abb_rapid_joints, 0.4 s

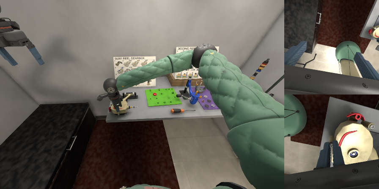R joints 95 14 -108 111 -91 73 160, 585 138 885, 0 0 -100, 90 43 0, 7. L joints 128 76 -106 112 107 -106 38, 603 499 1233, 0 0 -100, 0 -100 0, 110. Torso joints 649. Base. Head -4 41. Camera 128 -2 1419, 75 -5 -66, -7 -100 0
T_ROB_R: MoveAbsJ [95.2,14.5,-107.5,111.1,-91.1,72.9,160.4], vmax, fine, tool0;
T_ROB_R: g_MoveTo 7.4;
T_ROB_L: MoveAbsJ [127.7,75.8,-105.8,112.4,106.5,-106.0,37.7], vmax, fine, tool0;
T_ROB_L: g_MoveTo 110.0;
Set_torso [649.2];
Set_base [0.0,0.0,0.0];
Set_head [-4.0,41.5];

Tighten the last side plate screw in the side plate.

T_ROB_R: MoveAbsJ [95.4,14.4,-107.7,111.0,-90.7,72.8,116.4], vmax, fine, tool0;
T_ROB_R: g_MoveTo 22.4;
